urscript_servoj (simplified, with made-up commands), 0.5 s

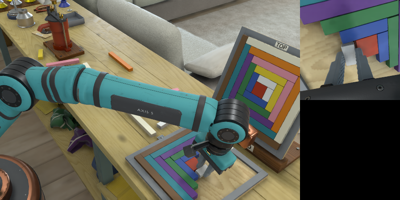R joints 44 37 59 9 96 -51, 736 -602 36, -4 25 -97, -12 96 25, 20. Base. Camera 329 -1047 719, 37 71 -60, 88 -47 -1
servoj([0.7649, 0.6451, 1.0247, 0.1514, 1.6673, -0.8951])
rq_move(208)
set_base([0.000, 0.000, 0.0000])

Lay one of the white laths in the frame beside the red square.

servoj([0.7657, 0.6409, 1.0376, 0.1514, 1.6579, -0.8971])
rq_move(157)
set_base([0.000, 0.000, 0.0001])
